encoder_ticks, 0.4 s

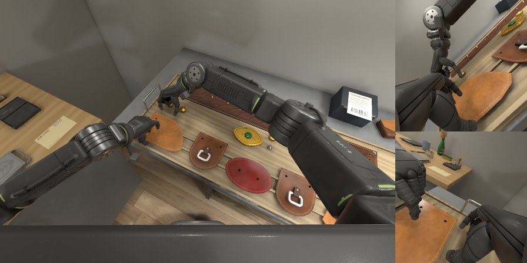R joints 62 8 -71 65 84 -56 -12, 532 109 45, -27 16 -95, 46 89 2, 29, tips 13 11 104, 13 68 105, 5 37 63, -8 34 56, -17 32 50. L joints 9 55 -35 134 27 -54 30, 424 153 49, 20 -10 -98, -84 49 -22, 33, tips 13 -8 104, 13 -71 105, 5 -37 62, -8 -34 55, -18 -33 50. Torso joints 798. Base. Head 0 58. Camera 123 1 553, 53 0 -85, 0 -100 0
2754,2141,1235,2793,3006,1410,1914,29,13,11,104,13,68,105,5,37,63,-8,34,56,-17,32,50,2154,2676,1651,3570,2351,1435,2390,33,13,-8,104,13,-71,105,5,-37,62,-8,-34,55,-18,-33,50,798,0,0,2048,2047,2707

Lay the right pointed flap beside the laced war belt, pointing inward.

2749,2138,1220,2771,3019,1431,1892,29,14,10,104,13,67,105,5,37,62,-9,34,55,-17,32,50,2155,2655,1638,3543,2336,1447,2380,33,13,-8,104,13,-71,105,5,-37,62,-8,-34,55,-18,-33,49,797,0,0,2048,2047,2707
